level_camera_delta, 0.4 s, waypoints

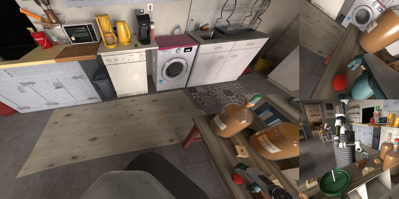R 481 706 36, 0 100 0, -6 0 100, 72, tips 15 3 124, 24 90 125, 6 90 126, -10 40 66, -22 39 59. Base. Camera 764, -3 75 66, 100 3 0

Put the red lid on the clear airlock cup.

R500529502500500500486t500507500i500491500m500493500r500500500l501500500 B500500500
